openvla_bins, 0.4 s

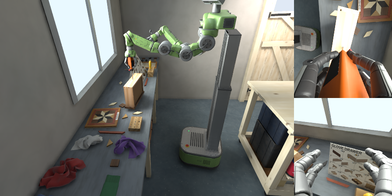R -19 -598 1913, -82 56 16, -18 -50 85, 100, tips 18 -58 147, 18 58 147, -18 58 146, -18 -58 147. L -136 -279 1529, 3 87 50, -100 -2 9, 16, tips 20 15 144, 18 -17 145, -18 -19 145, -18 18 145. Base. Camera 1729, -5 -86 -51

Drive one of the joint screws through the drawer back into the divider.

127 129 128 128 128 128 203 128 128 128 128 128 128 128 128 128 128 128 128 137 102 119 128 129 127 2 128 128 128 128 128 128 128 128 128 128 128 128 128 128 128
